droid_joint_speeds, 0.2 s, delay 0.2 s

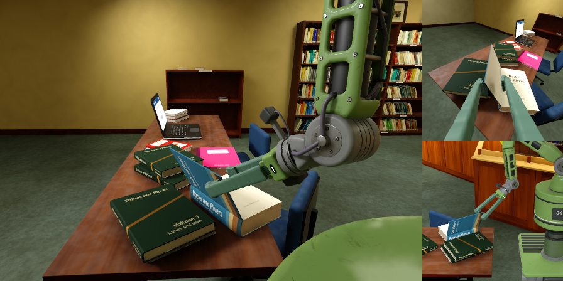R joints 102 52 135 139 62 -23, 136 -561 187, 44 -71 -55, -73 -64 24, 55. Torso joints 76. Camera 208 1 468, -6 -95 -30, -100 6 1

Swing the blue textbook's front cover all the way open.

[-0.20, 0.30, 0.03, 0.26, 0.37, -0.92, 0.61, 0.000]
